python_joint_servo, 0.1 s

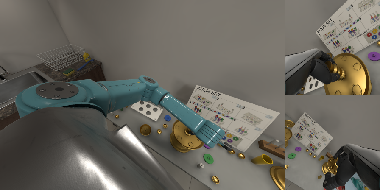R joints 54 84 -35 126 79 -73 29, 406 -350 413, 0 0 -100, 98 20 0, 34, tips 15 13 110, 15 81 111, 6 43 75. L joints 66 13 -93 102 30 -106 116, 423 42 184, 0 0 -100, -87 -50 0, 20, tips 15 -29 124, 24 -63 125, 6 -65 125. Torso joints 459. Base. Head 48 47. Camera 81 59 696, 46 50 -73, 74 -67 0
right.servo_j([0.941, 1.465, -0.612, 2.191, 1.381, -1.278, 0.511])
right.gripper.move(0.034)
right.move_thumb(0.015, 0.013, 0.110)
right.move_index(0.015, 0.081, 0.111)
right.move_middle(0.006, 0.043, 0.075)
left.servo_j([1.146, 0.225, -1.617, 1.784, 0.527, -1.845, 2.031])
left.gripper.move(0.020)
left.move_thumb(0.015, -0.029, 0.124)
left.move_index(0.024, -0.063, 0.125)
left.move_middle(0.006, -0.065, 0.125)
torso.move(0.459)
base.move(0.000, 0.000, 0.000)
head.move(0.831, 0.820)

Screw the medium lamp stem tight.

right.move_thumb(0.015, 0.012, 0.110)
right.move_index(0.015, 0.081, 0.112)
right.move_middle(0.006, 0.044, 0.075)
left.servo_j([1.152, 0.240, -1.620, 1.799, 0.528, -1.817, 2.003])
left.gripper.move(0.005)
left.move_thumb(0.016, -0.044, 0.119)
left.move_index(0.023, -0.056, 0.123)
left.move_middle(0.006, -0.058, 0.122)
